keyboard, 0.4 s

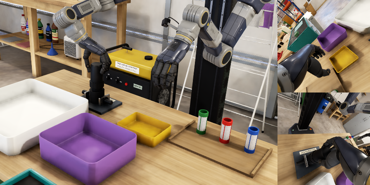R -149 477 1287, 0 100 0, 99 0 12, 41, tips 15 20 124, 23 76 126, 4 77 126, -12 68 122, -28 69 109. L 106 421 1051, 0 100 0, 70 0 72, 56, tips 15 -11 124, 21 -82 126, 4 -82 125, -12 -83 122, -28 -85 109. Base. Camera 1429, 2 41 91, 100 -5 0

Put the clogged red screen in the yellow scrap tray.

R> r38 s1 x15 L> a27 f2 w26 e3
